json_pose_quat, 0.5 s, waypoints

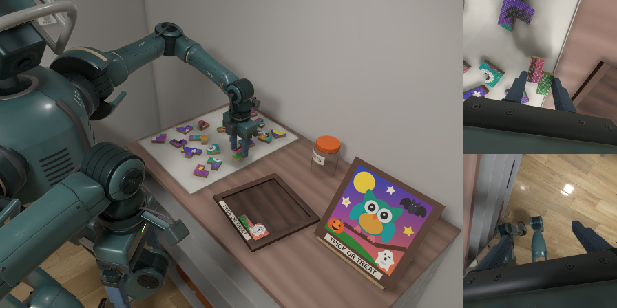R 354 -219 250, 0 0 -100, 0 -100 0, 110. L 408 385 54, 0 0 -100, 78 -63 0, 44. Base. Camera 566 -532 756, -15 78 -61, 98 20 1
{"right": {"position": [0.354, -0.219, 0.250], "rotation": [0.001, -1.000, 0.000, 0.000], "gripper": 0.110}, "left": {"position": [0.408, 0.385, 0.054], "rotation": [0.000, 0.902, 0.431, 0.001], "gripper": 0.044}, "base": [0.000, 0.000, 0.000]}

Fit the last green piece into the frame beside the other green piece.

{"right": {"position": [0.354, -0.219, 0.251]}, "left": {"position": [0.426, 0.310, 0.057], "rotation": [0.000, 0.989, 0.150, 0.001], "gripper": 0.041}}
